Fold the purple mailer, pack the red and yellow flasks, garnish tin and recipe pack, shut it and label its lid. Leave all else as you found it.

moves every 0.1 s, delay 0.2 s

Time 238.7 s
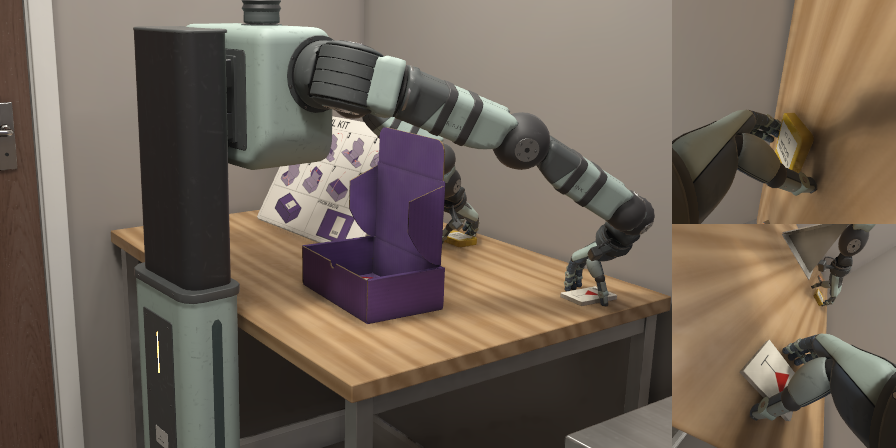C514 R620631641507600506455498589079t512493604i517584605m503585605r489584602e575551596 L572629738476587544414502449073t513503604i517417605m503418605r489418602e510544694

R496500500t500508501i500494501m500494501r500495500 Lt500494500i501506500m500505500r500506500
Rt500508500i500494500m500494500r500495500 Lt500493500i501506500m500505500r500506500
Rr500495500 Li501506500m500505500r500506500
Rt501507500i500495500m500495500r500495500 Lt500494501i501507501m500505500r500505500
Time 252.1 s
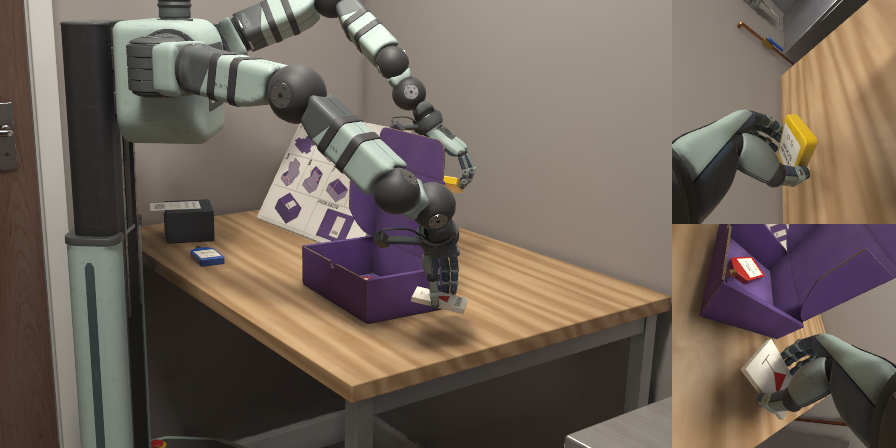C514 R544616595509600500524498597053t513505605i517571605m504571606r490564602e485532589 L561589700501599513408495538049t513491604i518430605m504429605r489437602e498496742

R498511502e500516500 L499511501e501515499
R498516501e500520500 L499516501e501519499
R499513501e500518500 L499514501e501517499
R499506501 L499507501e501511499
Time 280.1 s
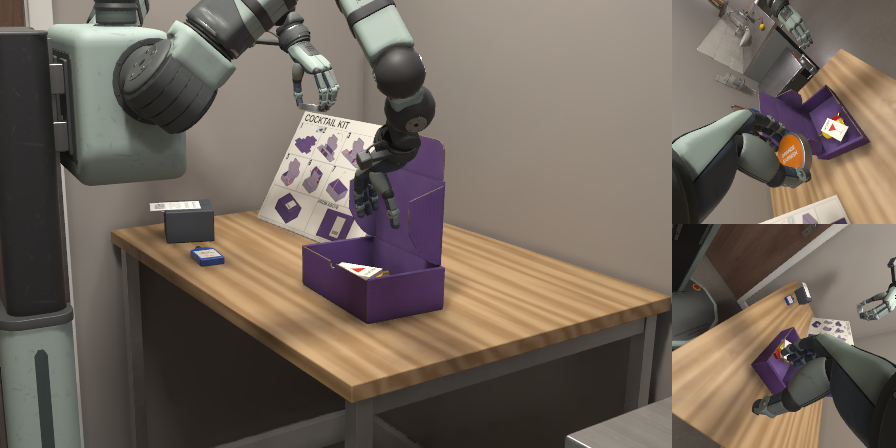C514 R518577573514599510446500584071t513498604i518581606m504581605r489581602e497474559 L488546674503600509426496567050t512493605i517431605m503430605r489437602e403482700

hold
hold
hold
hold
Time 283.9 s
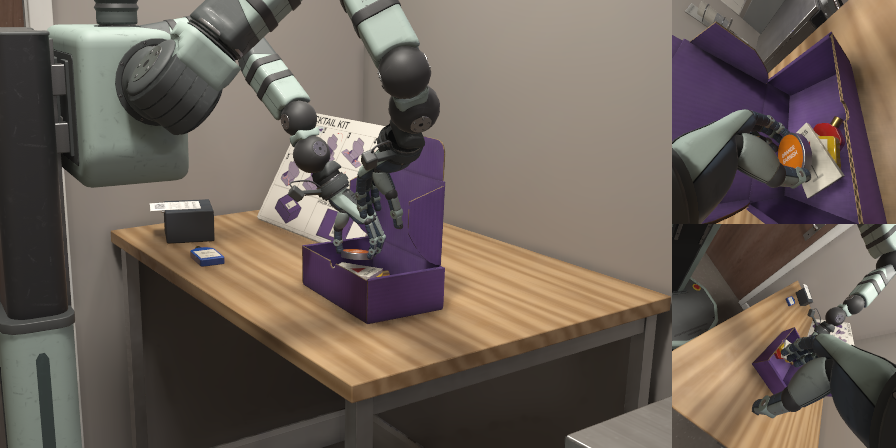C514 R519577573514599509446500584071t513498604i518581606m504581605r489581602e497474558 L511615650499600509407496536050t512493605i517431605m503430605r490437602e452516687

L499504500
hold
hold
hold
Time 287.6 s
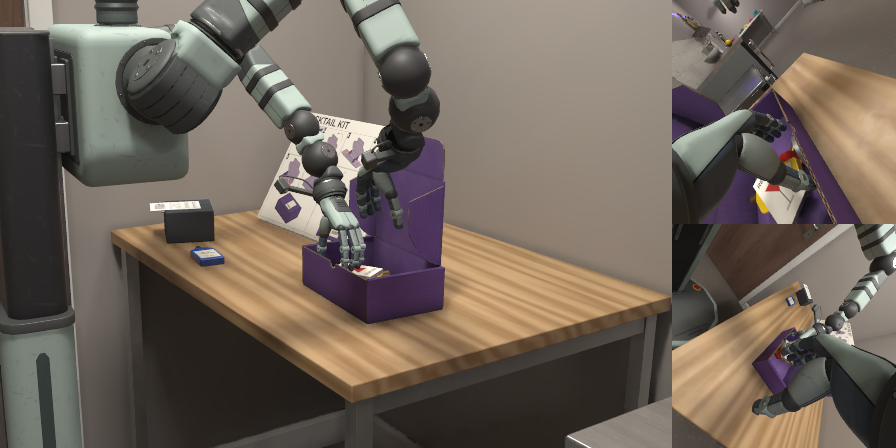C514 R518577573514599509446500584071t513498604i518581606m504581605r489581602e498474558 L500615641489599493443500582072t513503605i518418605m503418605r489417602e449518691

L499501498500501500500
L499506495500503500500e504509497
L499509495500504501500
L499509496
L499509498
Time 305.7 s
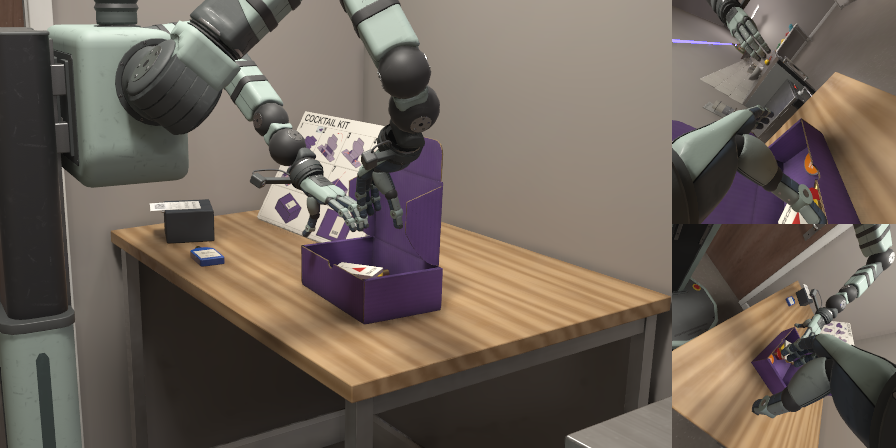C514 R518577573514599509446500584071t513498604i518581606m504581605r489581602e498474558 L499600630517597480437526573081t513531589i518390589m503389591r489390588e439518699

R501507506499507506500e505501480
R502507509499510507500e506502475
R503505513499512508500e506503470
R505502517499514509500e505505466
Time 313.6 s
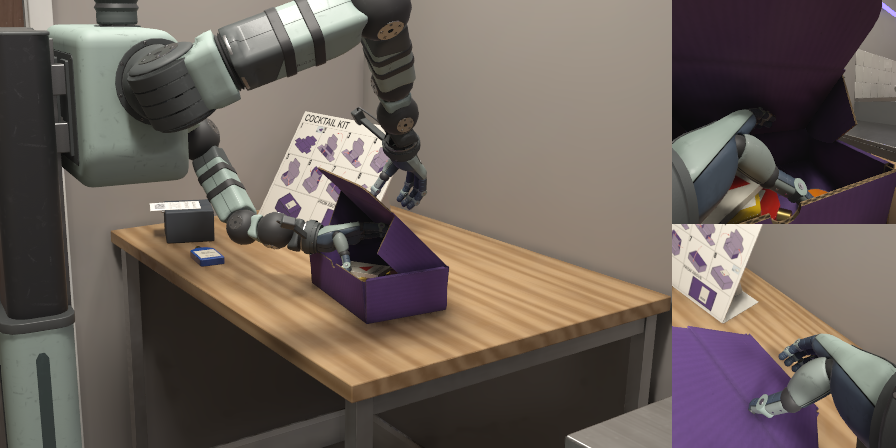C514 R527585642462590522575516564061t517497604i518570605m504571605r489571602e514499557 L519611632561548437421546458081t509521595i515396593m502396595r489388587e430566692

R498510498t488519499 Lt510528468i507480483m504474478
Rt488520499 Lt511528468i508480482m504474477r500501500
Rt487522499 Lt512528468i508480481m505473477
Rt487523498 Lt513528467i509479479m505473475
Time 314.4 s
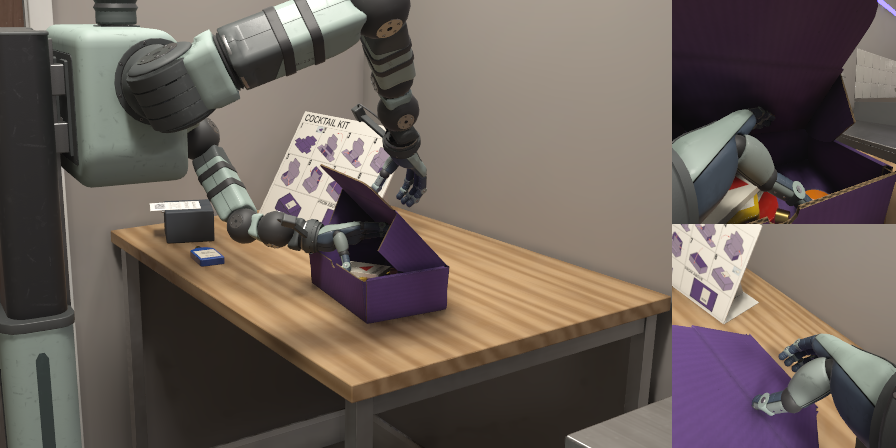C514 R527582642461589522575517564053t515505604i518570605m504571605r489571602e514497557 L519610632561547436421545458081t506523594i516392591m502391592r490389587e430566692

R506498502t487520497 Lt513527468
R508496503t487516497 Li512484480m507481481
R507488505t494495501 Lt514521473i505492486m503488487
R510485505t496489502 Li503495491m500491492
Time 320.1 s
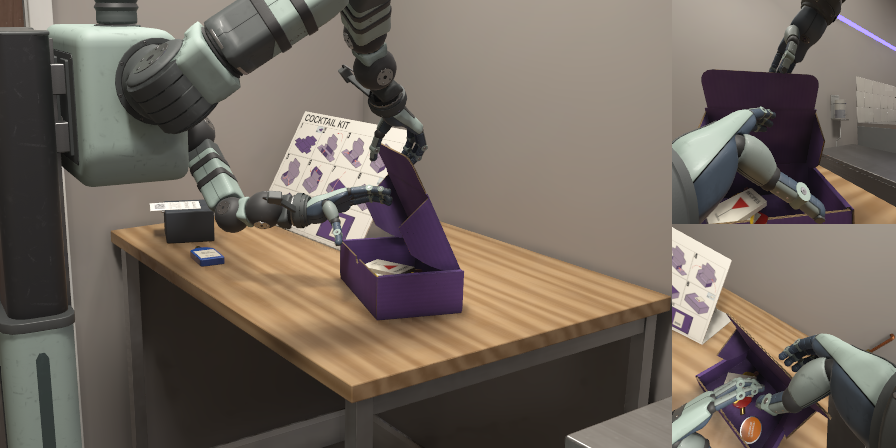C514 R527563639476591533587506548055t512503604i518570605m504571605r489571602e507484550 L515593630570536438431556455081t513525594i519392593m503396596r490396593e428564694

R517485505t501503500
R513488503 Li500501501
R505495501
hold
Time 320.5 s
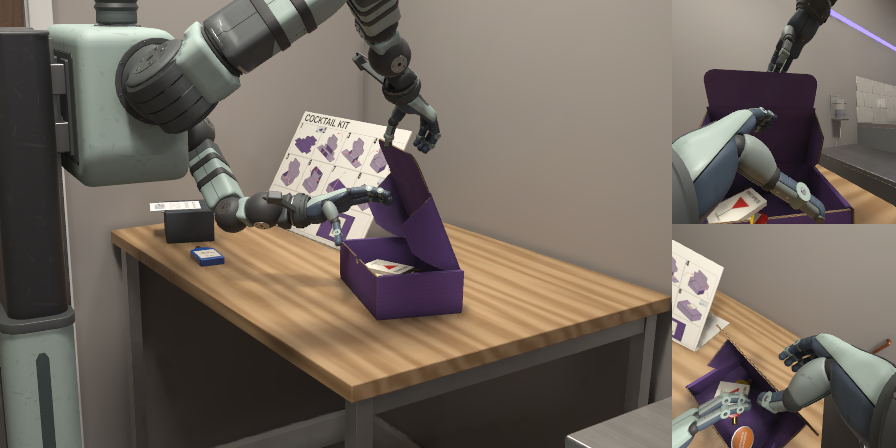C514 R534557641476591533587506548051t512507604i518570605m504571605r489571602e507483551 L515593630570537438430556455081t513525594i518397595m503396596r490396593e428564694

hold
R499499499 L500499498505501505500
L502499497510503511500
L503497498512504513500
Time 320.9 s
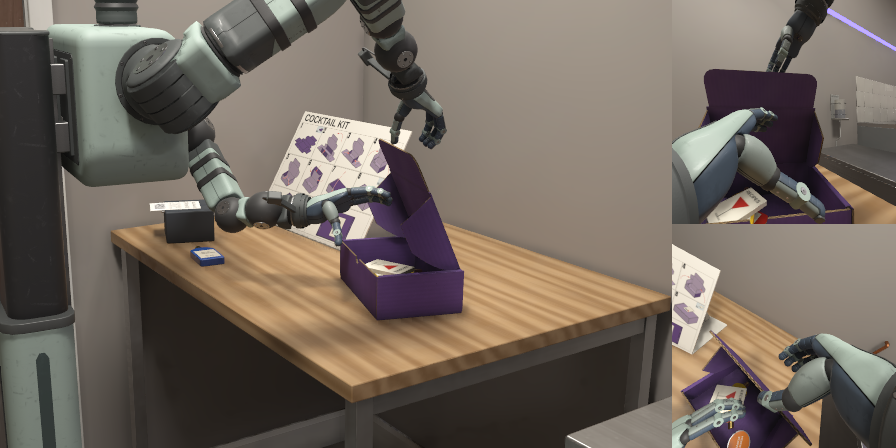C514 R535557641476591533587506548050t513508604i518570605m504571605r489571602e507483551 L515593630569538438430556456081t513525594i518397595m503396596r490396593e428563695

L503497498512504513500
L502498496512504513500
L501499496512504513500
L499501495512504512500
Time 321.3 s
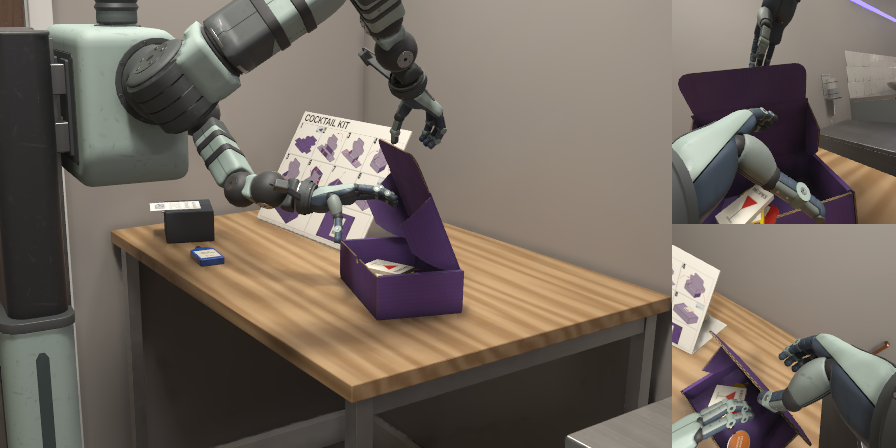C514 R535557641476591533587506548050t513508604i518570605m504571605r489571602e507483551 L516593629556561444418548469081t513525594i518397595m503396596r490396593e432550700

L497503494513504512500
L494507492513504513500
L491509490512504513500
L488512489512504513500e517487490
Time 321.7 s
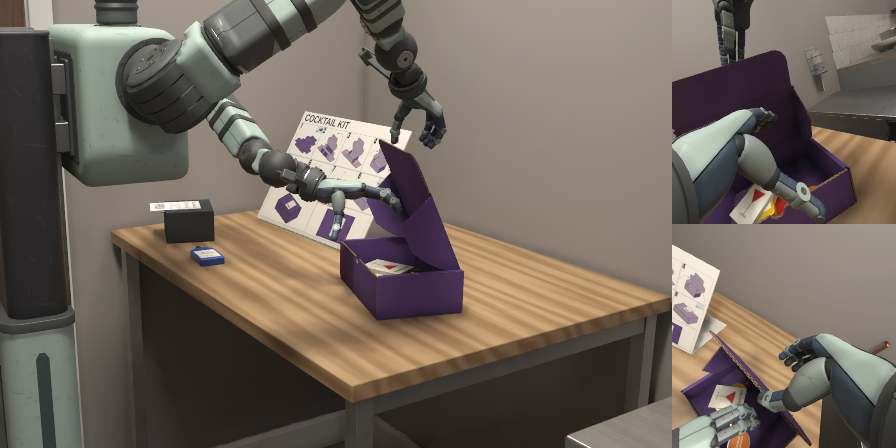C514 R535557641476591533587506548050t513508604i518570605m504571605r489571602e507483551 L515595628540580455408536483081t513525594i518397595m503396596r490396593e437538700

L487515489513503513500e521489485
L488516489513503513500
L490514489513504513500
L494511490513504513500
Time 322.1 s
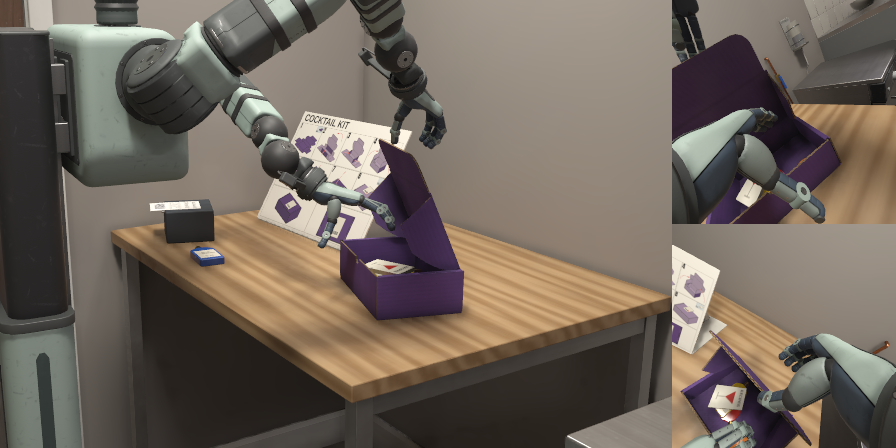C514 R535557641476591533587505548050t513508604i518570605m504571605r489571602e507483551 L510602624522593470402520493081t513525594i518397595m503396596r490396593e446533694

L499508491513503513500
L506504493512503513500
L510500494511503512500
L506499496507501507500
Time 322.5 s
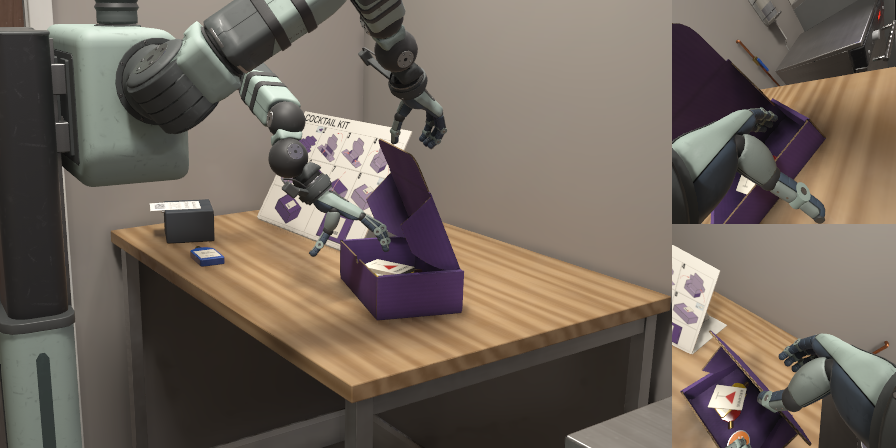C514 R535557641476591533587506548050t513508604i518570605m504571605r489571602e507483551 L508607621502599488400502500081t513525594i518397595m503396596r490396593e458527681

L501499499503500502500
hold
L498499501
hold
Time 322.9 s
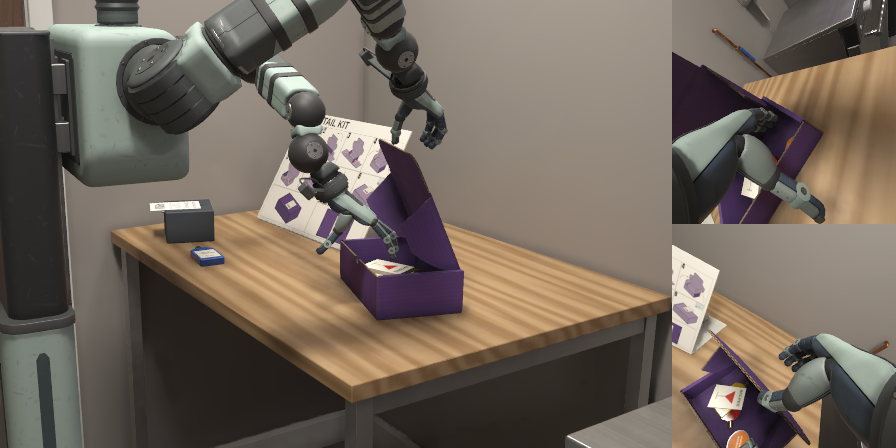C514 R535557641476591533587506548050t513508604i518570605m504571605r489571602e507483551 L510606620493600497400493501081t513525594i518397595m503396596r490396593e461525675

hold
Li501507505m500499502r497495499
Li501515507m500496501r497493497
Li500517507m500495500r497493496
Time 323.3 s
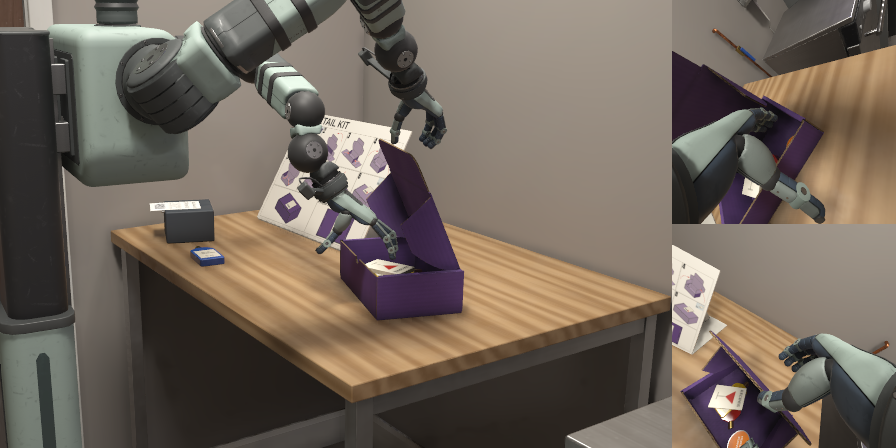C514 R535557641476591533587505548050t513508604i518570605m504571605r489571602e507483551 L510606620493600497400493501081t513525594i518397595m503396596r490396593e461525675

Li500518505m500494499r498493496
Li499517503m500494498r499495497
Li499514502m500494498r499495497
Lm500494498r500496497
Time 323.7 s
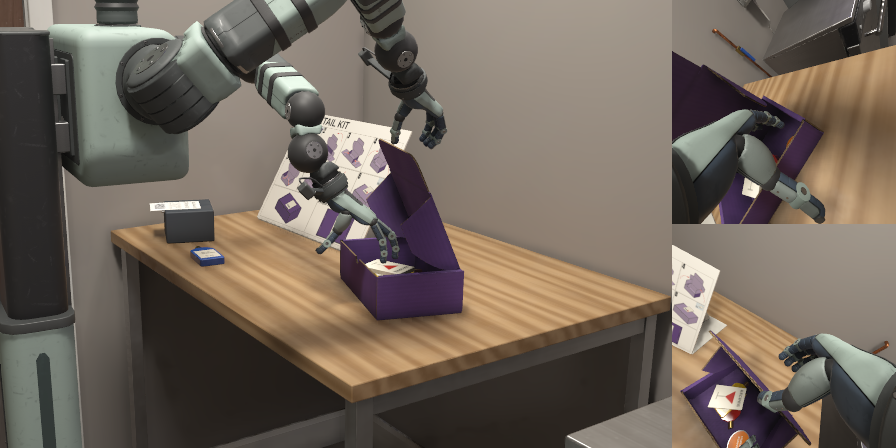C514 R535557641476591533587505548050t513508604i518570605m504571605r489571602e507483551 L510606620493600497400493501081t513525594i518421604m503388596r486385588e461525675

Lm500494497
Lm500494497
Lm500494497
Lm500495497
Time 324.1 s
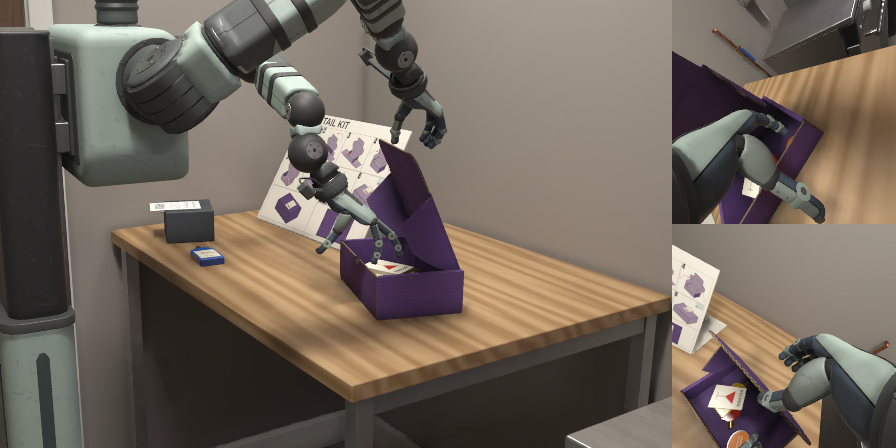C514 R535557641476591533587506548050t513508604i518570605m504571605r489571602e507483551 L510606620493600497400493501081t513525594i517429605m503381594r486381585e461525675

Lm500497497
L499501500
L503513499501500499500
L506526498502500498500e503521492
L504532498e502525493
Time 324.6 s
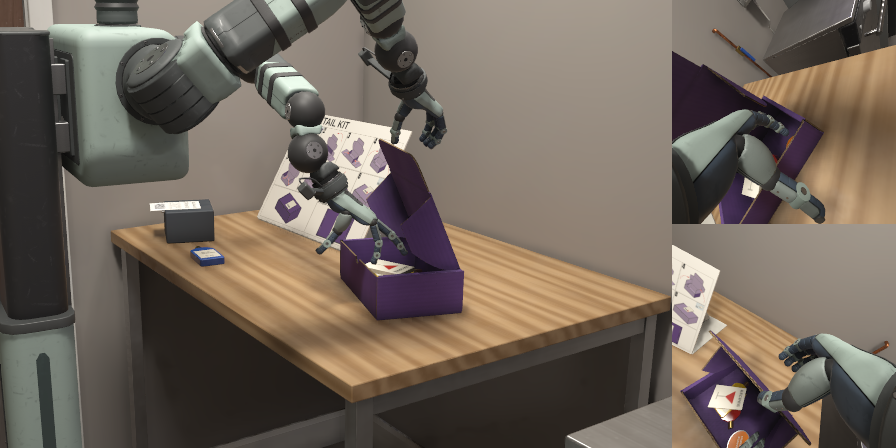C514 R535557641476591533587505548050t513508604i518570605m504571605r489571602e507483551 L510607620494600497400494501081t513525594i517429605m503375589r486381585e462526675

L499531498501500499500e501522495
L497527499
L497524499500500499500
L497518500
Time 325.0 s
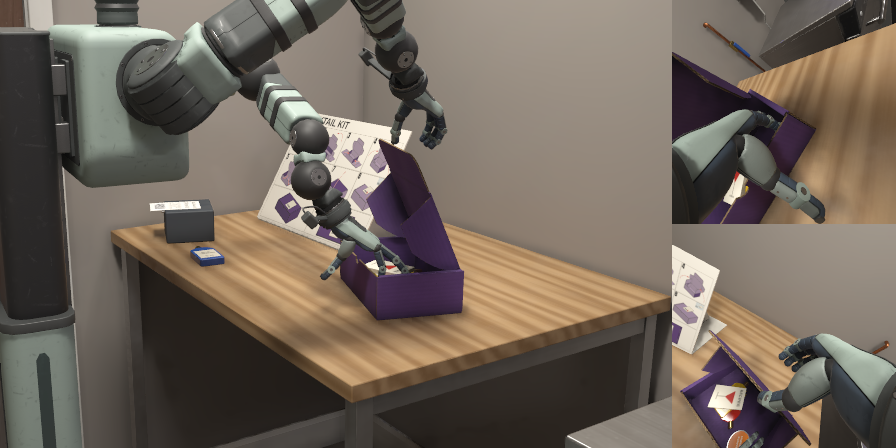C514 R535557641476591533587506548050t513508604i518570605m504571605r489571602e507484551 L512621619495600499400495501081t513525594i517429605m503375589r486381585e462536672

L498511503
L497506507i501500500
L496502511
L495501515i501500500
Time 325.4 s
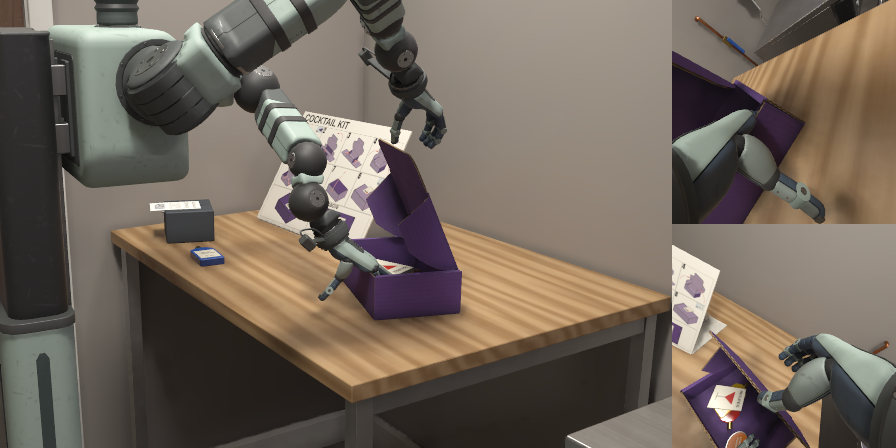C514 R535557641476591533587505548050t513508604i518570605m504571605r489571602e507484551 L512628620496600498400496501081t513525594i517429605m503375589r486381585e462539672

L495501516
L496501515
L497501514i499500500
L501501512
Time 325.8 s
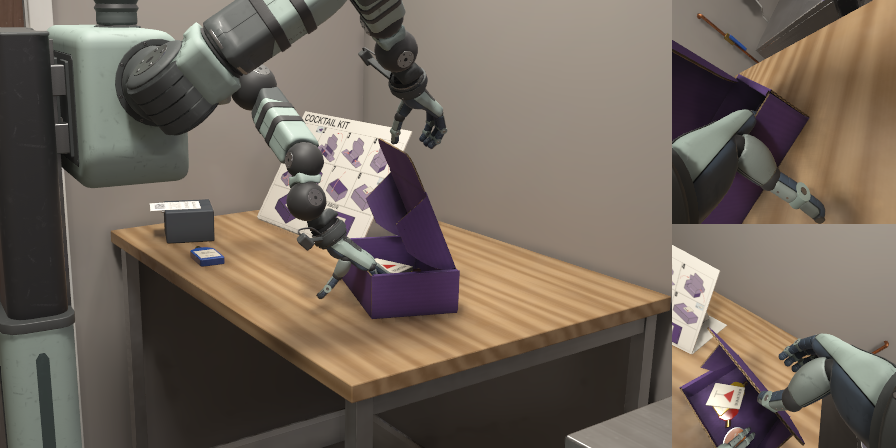C514 R535557641476591533587505548050t513508604i518570605m504571605r489571602e507484551 L510628625496600499400496501081t513525594i518429605m503375589r486381585e460538676

L505501510
L508500509
L509499507e499503500
L505495503i500499500
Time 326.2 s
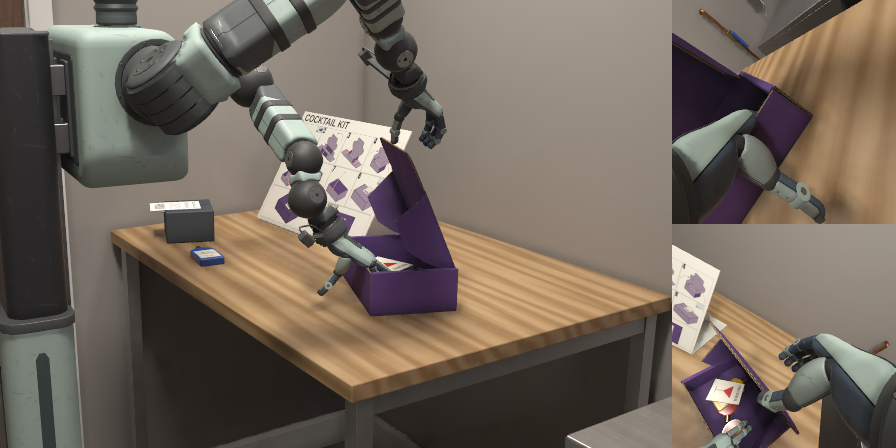C514 R535557641476591533587505548050t513508604i518570605m504571605r489571602e507484551 L512628629496600499400496501081t513525594i518429605m503375589r486381585e459537678

L500488499
L495477497
L492468495
L492462495
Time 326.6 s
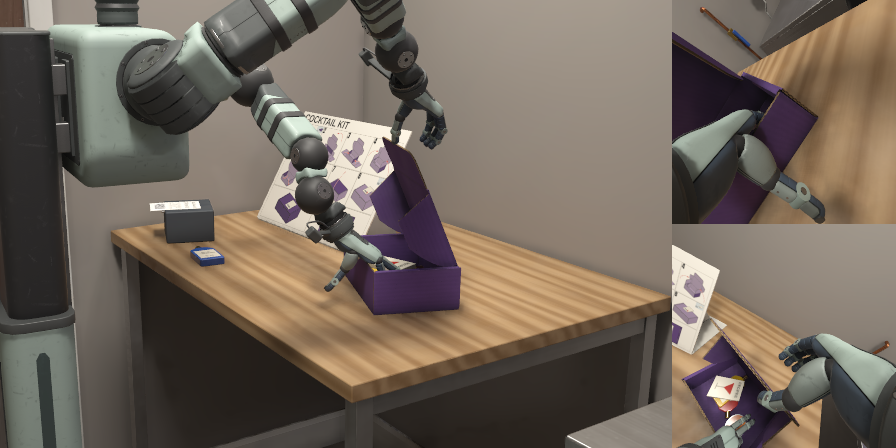C514 R535557641476591533587506548050t513508604i518570605m504571605r489571602e507483551 L514625630496600499400496501081t513525594i518429605m503375589r486381585e459534679

L492461496
L495474498
Li500501500
L499499500
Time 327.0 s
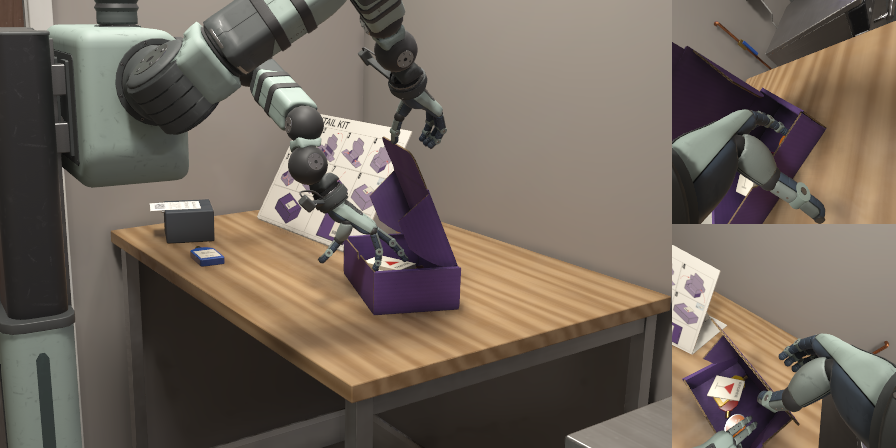C514 R535557641476591533587505548050t513508604i518570605m504571605r489571602e507483551 L511609628496600499400496501081t513525594i518429605m503375589r486381585e458524680

hold
R500499501 L499499500499500499500t500501500i500490501m500518512r503521513
R507498504 L497496501497500492500t500497502i500484499m500538516r504527516e490506513
R515496507 L495495503495501486500t500494505i500487499r503523512e482512525
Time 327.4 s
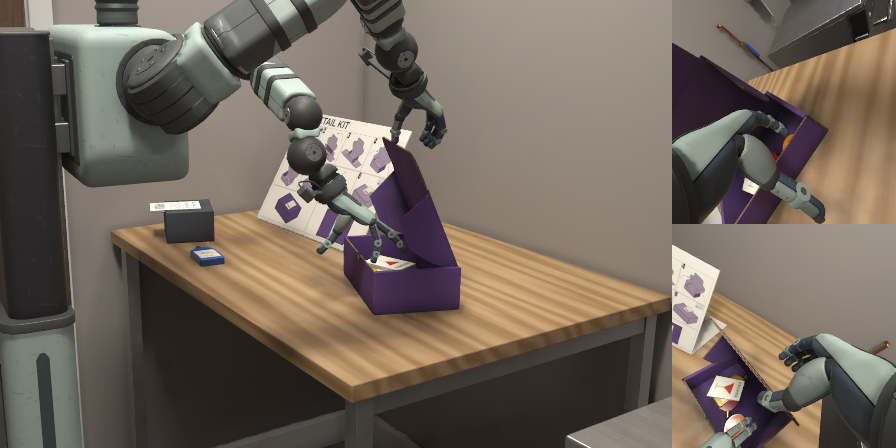C514 R535557641476591533587506548050t513508604i518570605m504571605r489571602e507484551 L511609629496600499400496501081t513525594i518429606m503376589r486382586e458524681

R517496510501501499500 L497497506493501483500t500491506
R514498510502502496500 L500499509493500482500t500491505m500506501r500506502
R508500507504503492500 L504498510493500482500t500492504r500504501
R501501505506505488500 L507496509493501483500t500492503r500503501
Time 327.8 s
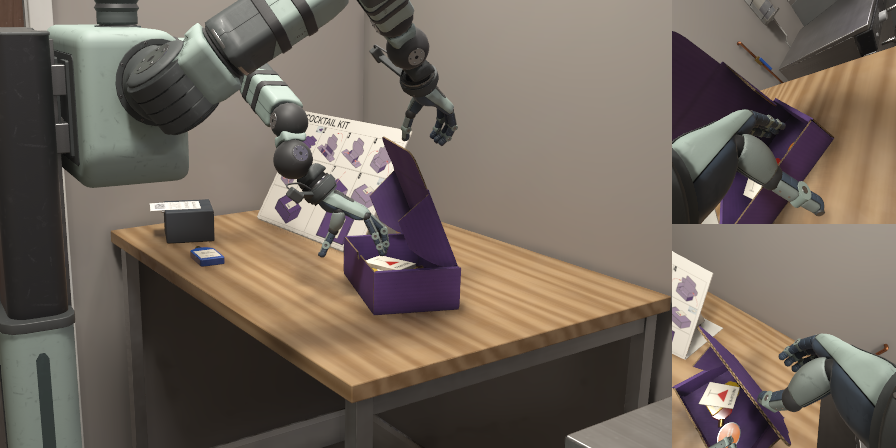C514 R542556645477591534588504547050t513508604i518570605m504571605r489571602e507485554 L511607630516598490401517502081t513518600i518413605m503412605r490408601e449530692

R498502505507506486500 L508491509493501482500r500502501
R497503505506505487500 L509487508494501482500t500496501i500502500m500501500
R496508502504503492500e504507506 L509484508494501482500t500489503i500507502m500504501r500501500e490519504
R495512499e505509503 L509482507493501481500t500499500i500499499m500500501
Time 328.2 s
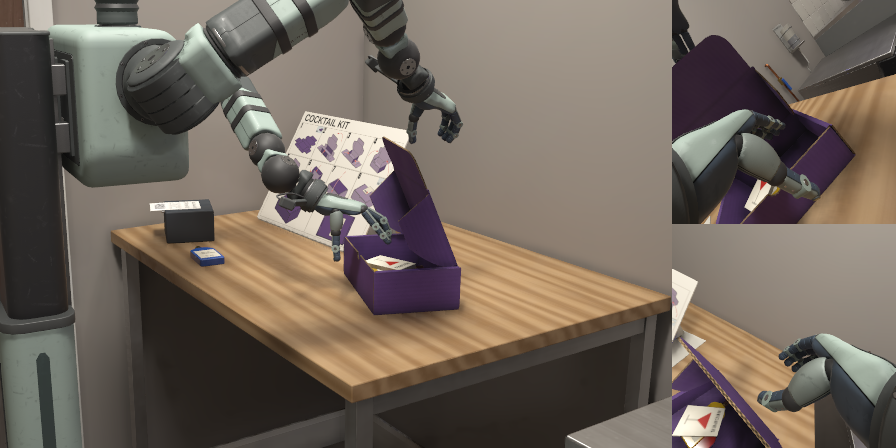C514 R543557648496590543590484540050t513508604i518570605m504571605r489571602e507485556 L514604633540589480409541500081t513509604i518413605m503413605r490412602e443535697

R496508498e503506502 L509482506493501481500m500499500
R498502499e502503502 L509483504493502482500t500504499i500497499
L507487503493502482500
L506493502494501482500
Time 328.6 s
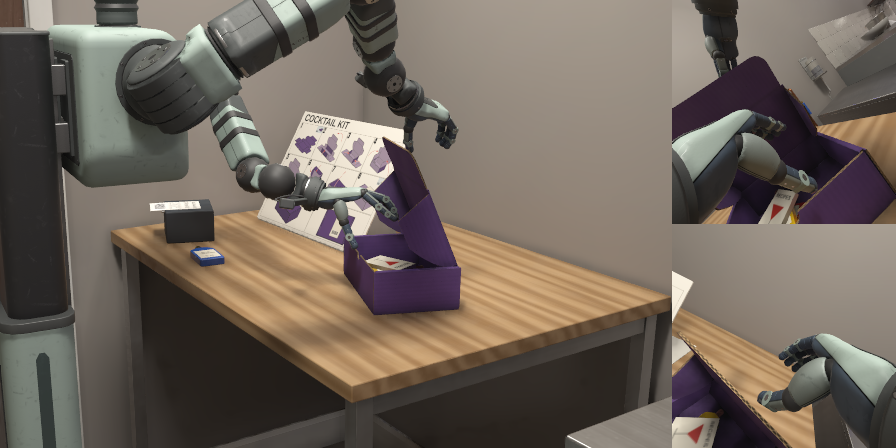C514 R542560648501589545590479538050t513508604i518570605m504571605r489571602e508487557 L519597636562573470423564496078t513506604i518417606m503414606r490413602e439543697

L507501502494501482500
L508508502493502482500
L511516501494502484500
L514520501496501487500
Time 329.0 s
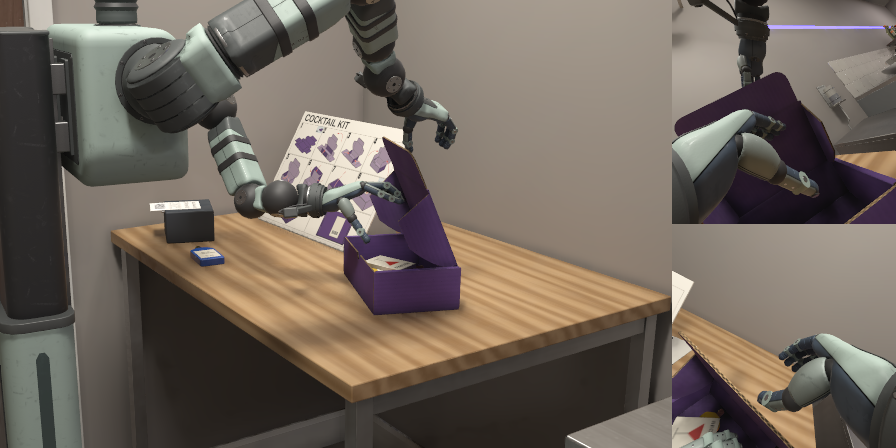C514 R542560648501589545590479538050t513508604i518570605m504571605r489571602e508487557 L524595638579547461445583489081t513508604i518415606m503414605r490413602e439557691

L512515499498501493500
L509508499499500498500
L508504499
L507504498
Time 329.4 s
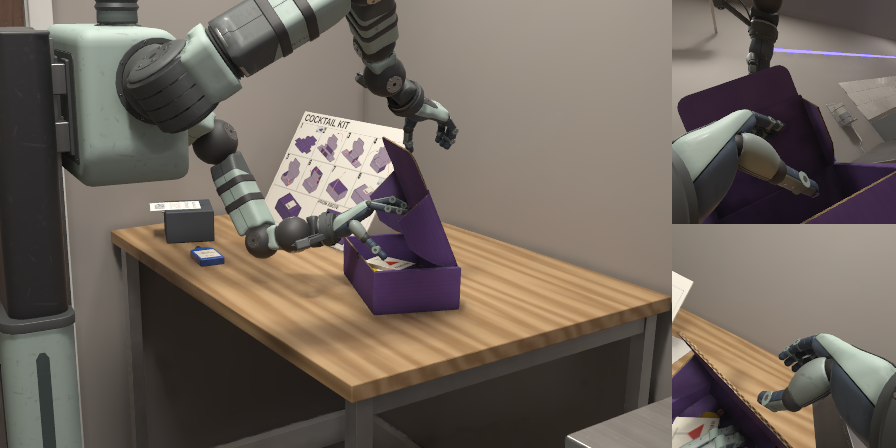C514 R542560648501589545590479538050t513508604i518570605m504571605r489571602e508487557 L530601638583536458455588487081t513508604i518415606m503414605r490413602e441568681

hold
hold
hold
Lt500501500i500497499m500499500r500499500
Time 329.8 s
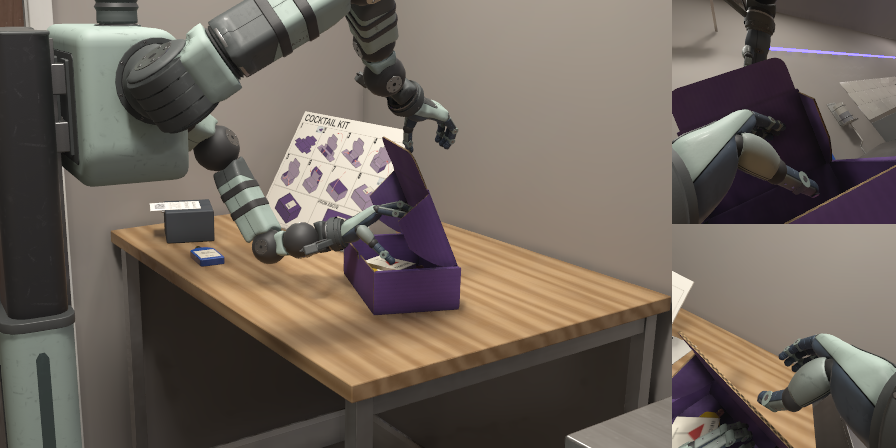C514 R542560648501589545590479538050t513508604i518570605m504571605r489571602e508487557 L532602637583536458455588486081t513508604i518415606m503414605r490413602e442569679

L499499500t500505498i500494497m500495499r500495499
Lt500508496i500491495m500492497r500492497
Lt500510495i500487493m500490495r500490495
Lt500510495i500488493m500489494r500491495
Lt502511494i500486492m500489493r500489493
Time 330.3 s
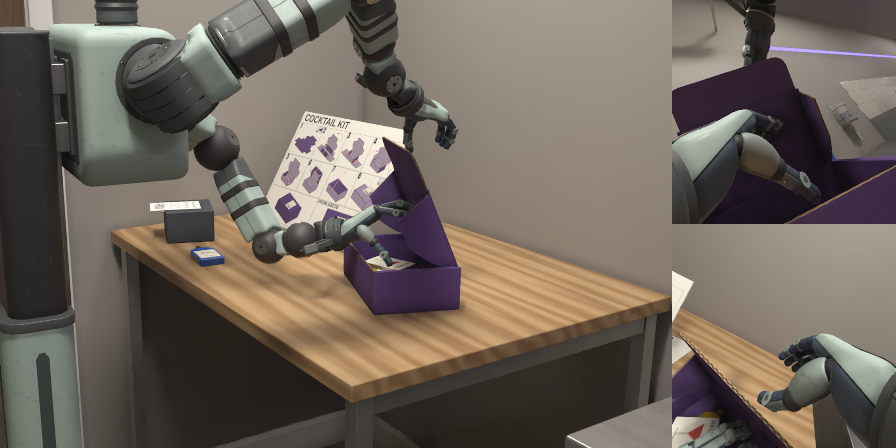C514 R542560648501589545590479538050t513508604i518570605m504571605r489571602e508487557 L532602637583536458455588486081t513516600i517409603m503406602r489405599e442569679

Lt499510493i500486490m500489492r500489492
Lt499509491i500487489m500491492r500490492
Lt499506494i500492493m500494495
Lt500503496i501496494
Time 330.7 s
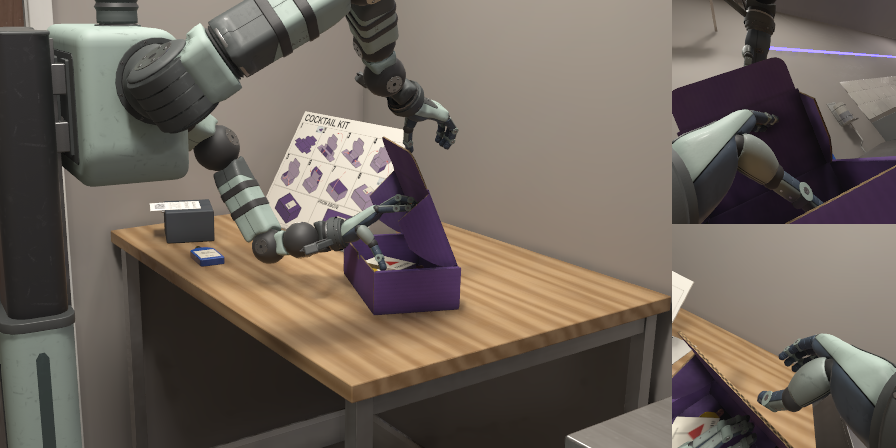C514 R542560648501589545590479538050t513508604i518570605m504571605r489571602e508487557 L532602637583536458455588486081t512528593i517394595m503392593r489392590e442569679

hold
hold
hold
hold
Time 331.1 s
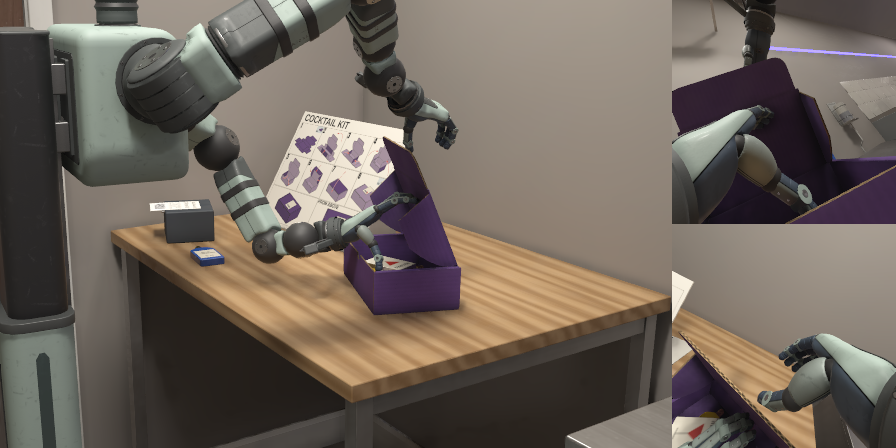C514 R542560648501589545590479538050t513508604i518570605m504571605r489571602e508487557 L532602637583536458455588486081t512531589i518389589m503390591r489389588e442569679

hold
Li500500501
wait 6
L495502501497503506500
L490505503494505511500
L489504502495503512500
L490503500497501509500
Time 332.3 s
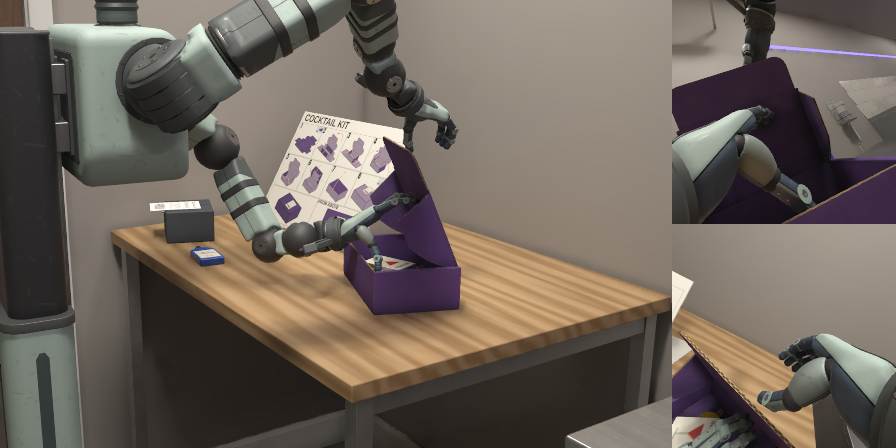C514 R542560648501589545590479538050t513508604i518570605m504571605r489571602e508487557 L531603638580540455449585485081t512531589i518390590m503390591r489389588e441566683

L494501499498501505500
Lt501501500
hold
L499499499
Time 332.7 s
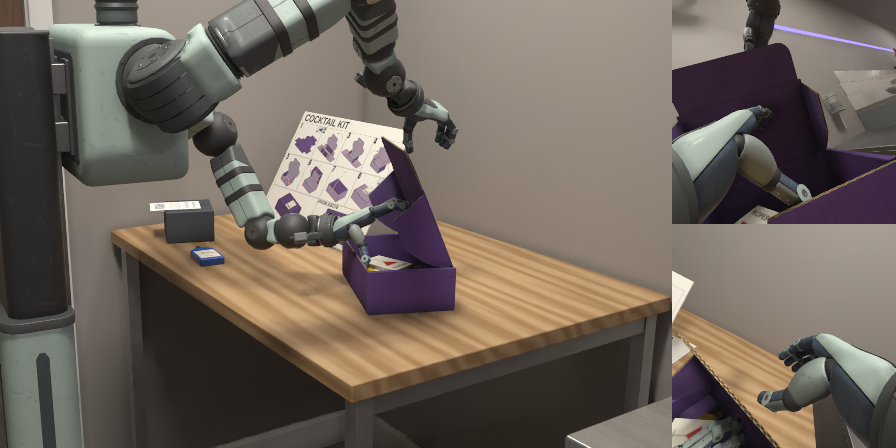C514 R542560648501589545590479538050t513508604i518570605m504571605r489571602e508487557 L528605638574546451440578482081t512530589i518390590m503389591r489389588e440563687

R497499500500501500500 Lt501501499
R489501501501502498500
R482503502501503497500
R482505501500503499500 Lt501501499
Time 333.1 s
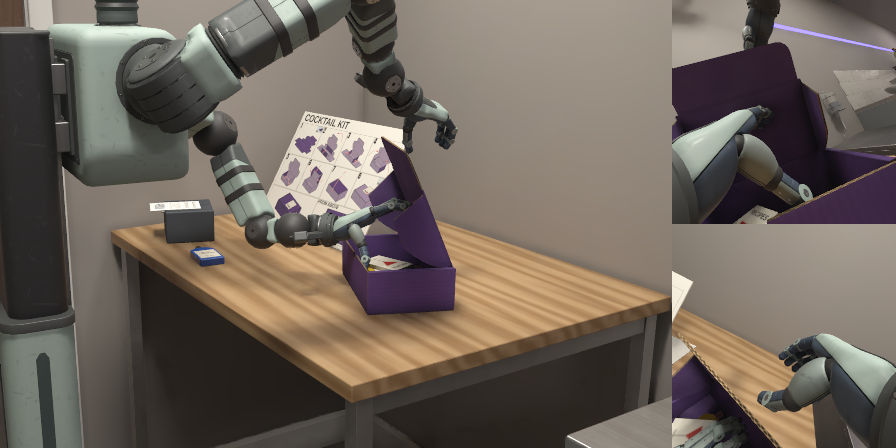C514 R541561648503589545590478537050t513508604i518570605m504571605r489571602e508487558 L528605638574546451440578482081t513531589i518390590m503389591r489389588e440562687

R485506499499501502500
R486508498498500504500
R487508497498500505500
R487509497499500505500 Lt501502498
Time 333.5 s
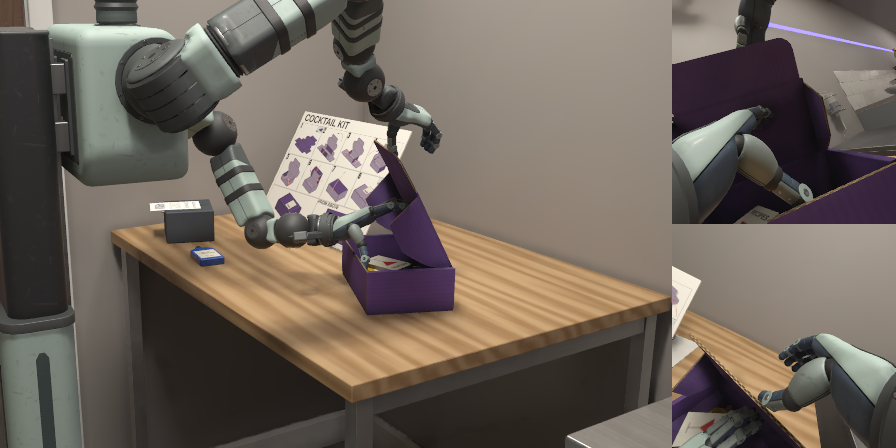C514 R534563649502590544592480535049t513510604i518570605m504571605r489571602e507486561 L527605638574546451440578482081t513531589i518390590m503389591r490390588e440563687

R488511497499500504500t500497500 L500499499
R489512498498500504500t500495500 Lr499497498
R490513498498500504500t500494501 Lr499496497
R491514499498500504500t500493501 Lt501504496r498495496
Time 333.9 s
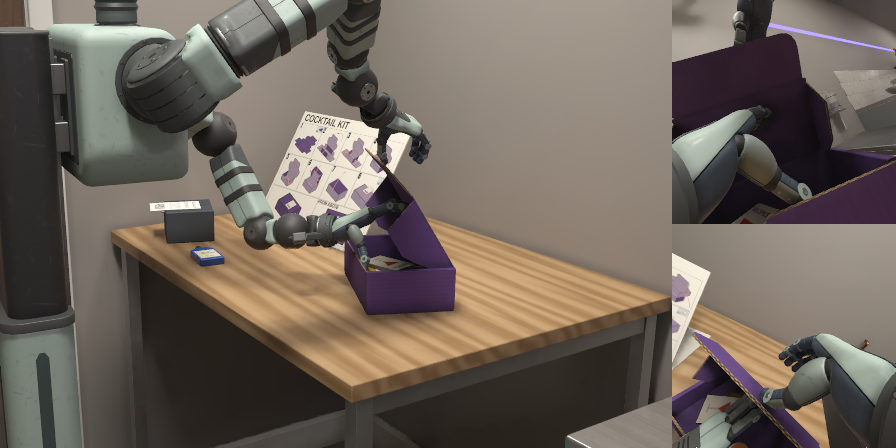C514 R529568648496591542593488535046t513512604i518570605m504571605r489571602e507487562 L527605638574546452440578482081t512529590i518390590m503391591r490392590e440563687

R492515499498500504500t500492501 Lt501505496i500499499m501497499r498494496
R494511499t500491500 Lt502506495m501496498r499493495
Rt500490500 Li500498498m501495498r499492495
Lt502507495
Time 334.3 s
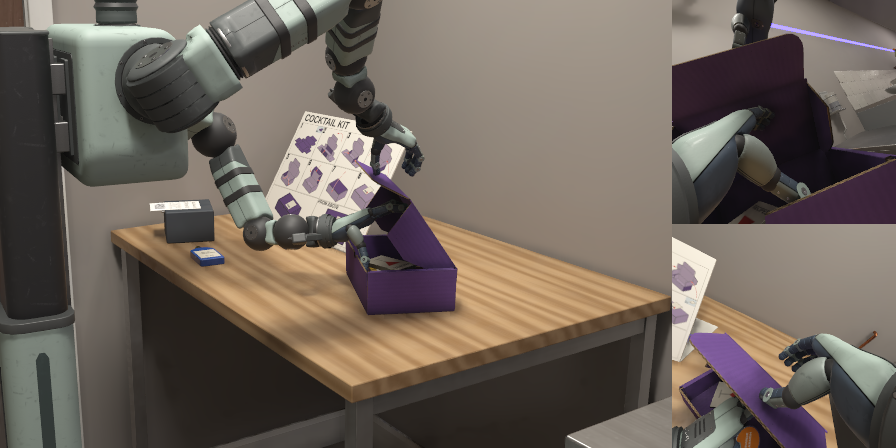C514 R526573648491591540593493535046t513512605i518570605m504571605r489571602e508489564 L527606638574546451440578482081t512529591i518391591m503392592r490393590e439563686

Rt500489500 Lt501507494m501495497r498491494
R498501499 Lm501495498
Rt499489499 Lt501507493m501495497r498491493
Lt503507493
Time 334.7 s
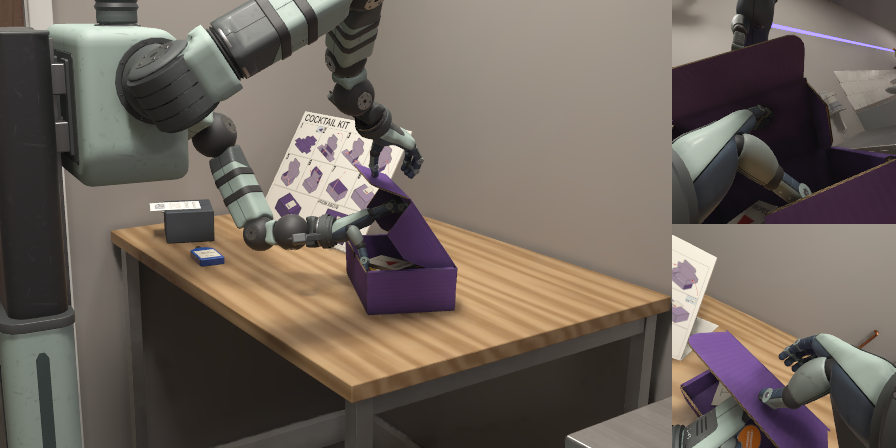C514 R526573647491591540593493535049t513509605i518570605m504571605r489571602e508489564 L527606638574546452440578482081t511530590i518390589m503390591r490391589e440563686

Rt498490499 Lm501495497r497491493
Lt504507493i500501501
Lt504508493
Rt498491499 Lr496491493
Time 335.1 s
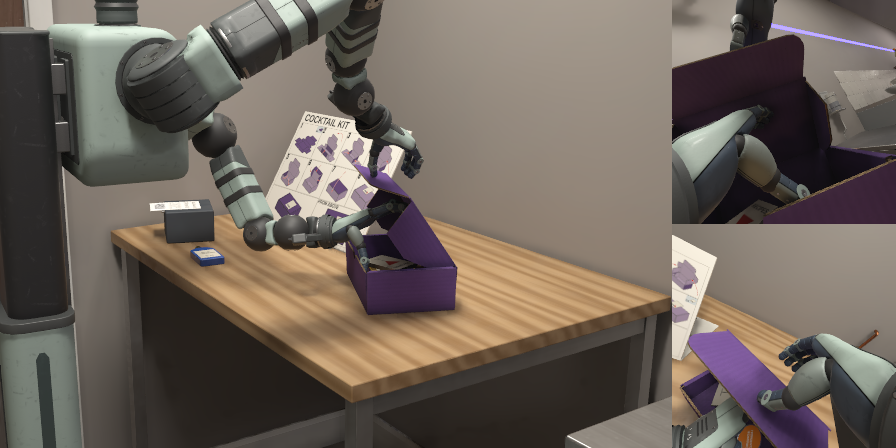C514 R526573648491591540593493535050t513508604i518570605m504571605r489571602e508489564 L527606638574546452440578482081t512530590i518389589m504389591r491390588e440563686

L501496500500500501500t504508493
R498502499
R496507499501502496500t498492500 L502498501500500504500t504508492
R494512499502503493500 L503499501499500507500m500497499r495491493
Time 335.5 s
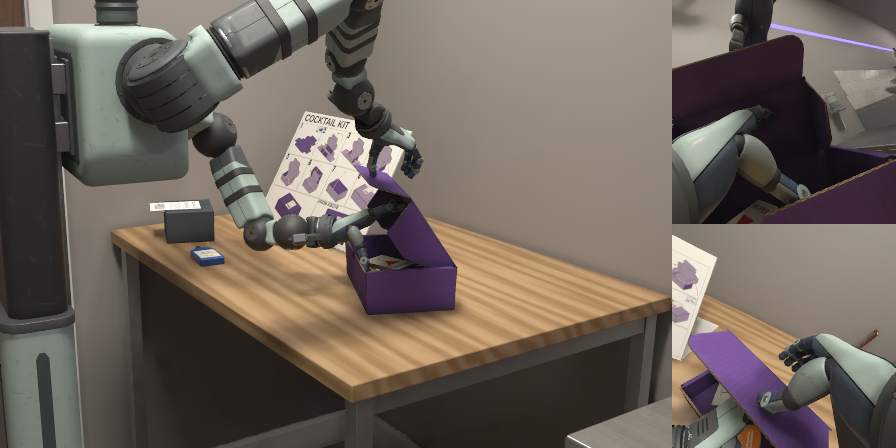C514 R526573648491591540593493535051t513507604i518570605m504571605r489571602e508489564 L527606637574546452440578482081t512530590i518390590m504389590r491390588e440563686

R495514500501502496500 L503499501498500507500t505508492
R497513500t498496499 L503500501498500508500
R500511500 L502501501498501509500m499500500r495494495
R502511499501500499500t499502500i500497500m500498500 L502501500499501509500t506508493m500502501r495495496
